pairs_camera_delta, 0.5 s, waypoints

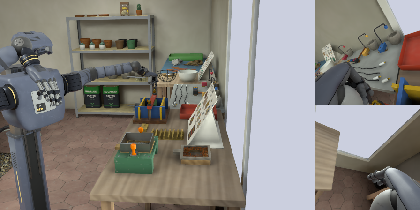R -408 -21 1173, 2 96 29, 81 15 -56, 96, tips 15 -12 123, 21 106 124, 4 106 125, -13 107 122, -28 104 102. L -13 -135 2263, 25 89 39, -79 42 -45, 0, tips 22 -44 80, 17 -48 125, 6 -43 75, -10 -41 66, -22 -39 59. Base. Camera 704, -2 -96 -29

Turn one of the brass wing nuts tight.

R: position x=+1 y=+0 z=+1 | L: position x=+4 y=+3 z=-3 rotation rx=+0.1 ry=-5.9 rz=-7.6 thumb thumb_x=+0 thumb_y=+0 thumb_z=+0 index index_x=+0 index_y=-1 index_z=+0 middle middle_x=+0 middle_y=+0 middle_z=+0 ring ring_x=-1 ring_y=+0 ring_z=+0 little little_x=+0 little_y=+0 little_z=+0 | base forward=-1 left=+0 turn_left=+0.0
